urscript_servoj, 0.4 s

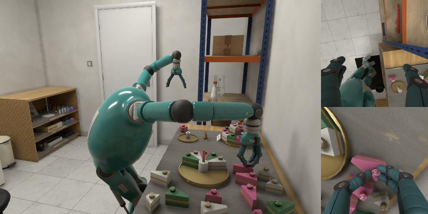R joints 109 96 -88 77 105 -86 -3, 509 -533 76, 0 -1 -100, 99 12 0, 11, tips 0 -14 145, 12 14 146, -12 14 146. L joints 148 94 -84 106 -58 113 12, 394 316 294, 0 1 -100, 80 -60 0, 126, tips 0 75 145, 12 -74 147, -12 -74 147. Torso joints 397. Base. Camera -10 -1277 541, 17 95 -25, 98 -17 -1
servoj([1.8959, 1.6830, -1.5287, 1.3449, 1.8318, -1.4958, -0.0506]) # right
rq_move(233) # right
set_thumb([0.000, -0.014, 0.145]) # right
set_index([0.012, 0.014, 0.146]) # right
set_middle([-0.012, 0.014, 0.146]) # right
servoj([2.5760, 1.6439, -1.4722, 1.8530, -1.0036, 1.9751, 0.2095]) # left
rq_move(0) # left
set_thumb([0.000, 0.075, 0.145]) # left
set_index([0.012, -0.074, 0.147]) # left
set_middle([-0.012, -0.074, 0.147]) # left
set_torso([0.397])
set_base([0.000, 0.000, 0.0000])

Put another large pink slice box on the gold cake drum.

servoj([1.9598, 1.6967, -1.4746, 1.3140, 1.8158, -1.6193, -0.0632]) # right
rq_move(255) # right
set_thumb([0.000, -0.007, 0.142]) # right
set_index([0.012, 0.008, 0.144]) # right
set_middle([-0.012, 0.009, 0.144]) # right
